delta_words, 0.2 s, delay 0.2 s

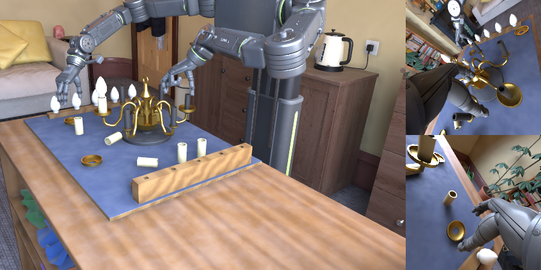R -446 418 1232, 1 100 0, -38 0 -92, 73, tips 12 -3 105, 20 82 106, 5 82 105, -8 34 56, -18 32 50. L -62 344 1138, -2 100 0, 99 2 -16, 73, tips 12 3 104, 20 -82 105, 5 -82 105, -8 -34 55, -18 -33 49. Base. Camera 521, 2 40 92, 100 -4 0

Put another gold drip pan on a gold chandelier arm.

R left 3 down 44 near 8 cw 1 tipleft 1 open 1t500499500m500501500l500500500 L left 63 up 10 near 96 ccw 13 open 1t500500500i500500500m500500500r500500500l500500500 B500500500
